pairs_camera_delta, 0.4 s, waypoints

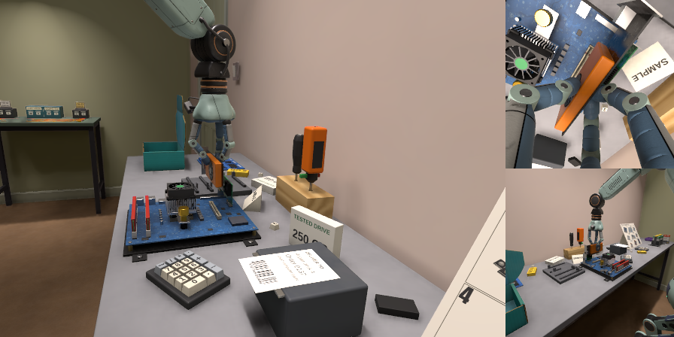R -88 -22 721, -1 97 26, 94 -8 34, 7, tips 0 -19 145, 3 6 145, -7 6 142. Base. Camera 303, 4 -97 -25

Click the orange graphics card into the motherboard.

position x=+1 y=+39 z=-15 rotation rx=-0.5 ry=+0.4 rz=+0.3 grip=+17 thumb thumb_x=-1 thumb_y=+30 thumb_z=-19 index index_x=-23 index_y=-27 index_z=-26 middle middle_x=+25 middle_y=-17 middle_z=-23 | base forward=-1 left=+0 turn_left=+0.0
